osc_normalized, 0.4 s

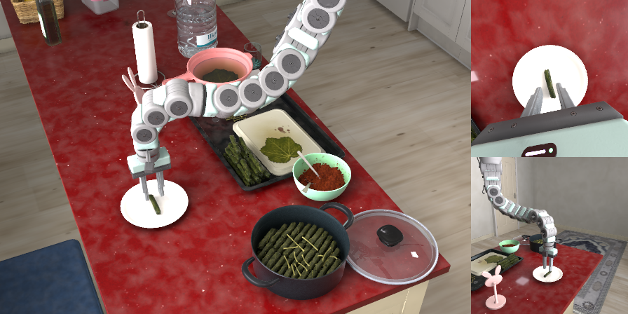R 608 163 59, 0 -1 -100, 92 38 -1, 34. Base. Camera 375 1473 1335, 0 -75 -66, -100 1 -1

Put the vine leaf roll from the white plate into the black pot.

[-0.002, -0.008, -0.220, 0.000, 0.000, 0.000, 0.45, 0.000, 0.000, 0.000]
